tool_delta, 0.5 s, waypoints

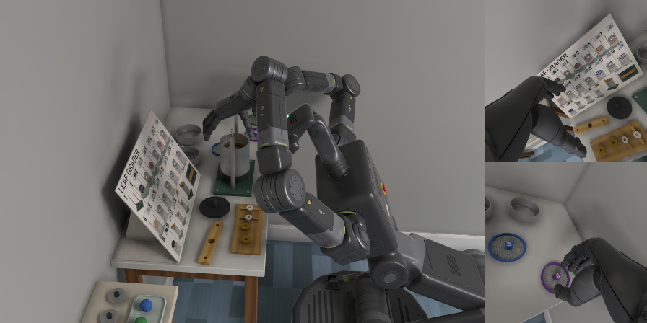R 67 1013 1684, -13 99 -2, -68 -8 73, 32, tips 15 23 124, 21 69 125, 4 70 125, -13 72 122, -27 74 109. L -38 782 1210, 0 100 0, 100 0 -8, 96, tips 15 12 123, 21 -106 124, 4 -106 125, -13 -107 122, -28 -104 102. Base. Camera 1132, 0 59 81, 100 0 0

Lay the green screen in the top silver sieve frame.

R398610555504487547501t500500501i500502500m500501500r500500500l500500500 L499500500500500500500 B500500500
